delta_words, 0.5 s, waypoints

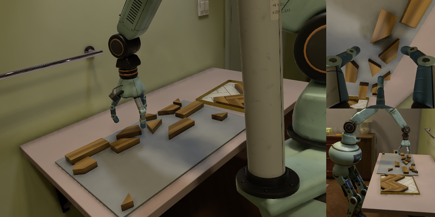R -134 391 836, -2 100 5, -54 -5 84, 104, tips 0 -60 146, 52 30 147, -52 30 147. Base. Camera 478, -4 40 92, 100 9 0

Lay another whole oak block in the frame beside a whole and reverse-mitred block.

R left 149 down 27 near 72 tipnear 2 ccw 9 tipright 2 open 1t500499501i500500500m499500500 B500500500
